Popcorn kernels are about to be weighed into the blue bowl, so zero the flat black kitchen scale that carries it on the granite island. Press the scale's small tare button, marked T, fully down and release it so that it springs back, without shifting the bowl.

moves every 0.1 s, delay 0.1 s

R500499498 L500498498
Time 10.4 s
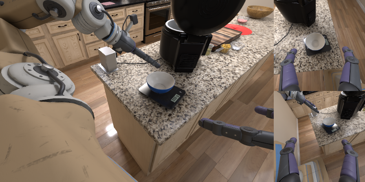C544 R549548283464554576593518532126t500426646i500574647e615519195 L509564361563570535557490418126t500575646i500426647e414525338

Lt500492504i500504502
Lt500463510i500514506
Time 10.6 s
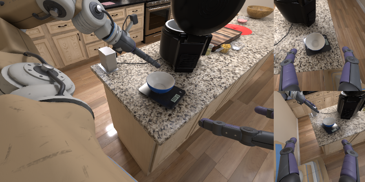C544 R549548283464554576593518532126t500426646i500574647e615519195 L509564361563570535557490418126t500574646i500426647e414525338

Lt500431507i500537510
Lt500410489i500557507
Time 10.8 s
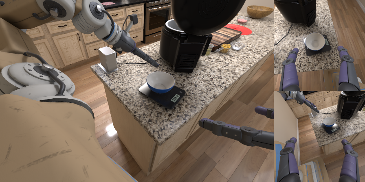C544 R549548283464554576593518532126t500426646i500574647e615519195 L509564361562570535557490418102t500552654i500433650e414525338

Lt500423476i500546504
Lt500455478i500527500
